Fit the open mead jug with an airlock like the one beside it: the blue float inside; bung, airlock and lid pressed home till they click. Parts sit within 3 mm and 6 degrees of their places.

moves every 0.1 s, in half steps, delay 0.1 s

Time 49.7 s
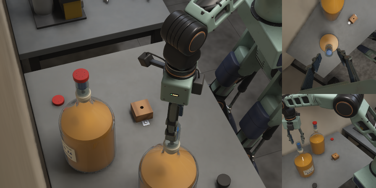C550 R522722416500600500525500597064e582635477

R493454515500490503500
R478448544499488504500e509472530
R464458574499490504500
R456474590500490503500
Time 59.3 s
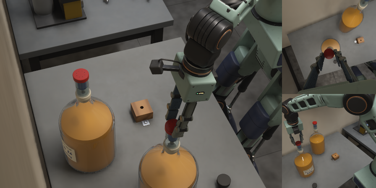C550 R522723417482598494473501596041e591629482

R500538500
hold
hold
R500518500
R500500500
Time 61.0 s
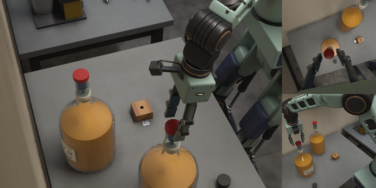C550 R522723417483598495473500596060e590629482

R502464501500500500540
R512452517500500500540
R529452538500500500540
R545460559500500500540
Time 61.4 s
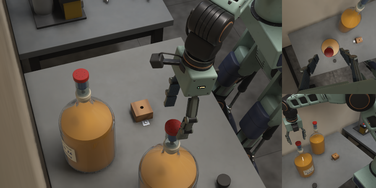C550 R523717418483598495473500596093e589626487

R556474575501500498531
R552486572
R542492556
R527496534503500500500
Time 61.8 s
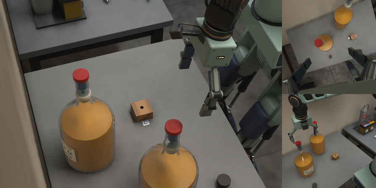C550 R534710432483598494473501596138e596617503

hold
R502502501
hold
R500500500
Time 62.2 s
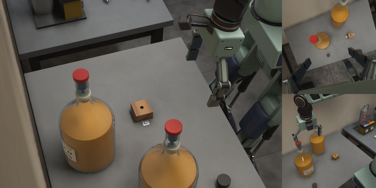C550 R537710437483598495473500596138e598615508

hold
hold
hold
hold
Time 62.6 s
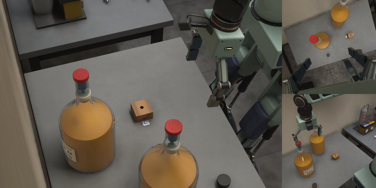C550 R537710437483599495473500596138e598615508

hold
hold
hold
hold
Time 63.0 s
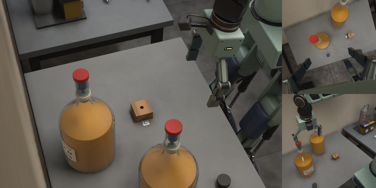C550 R537710437483599495473500596138e598615508

done
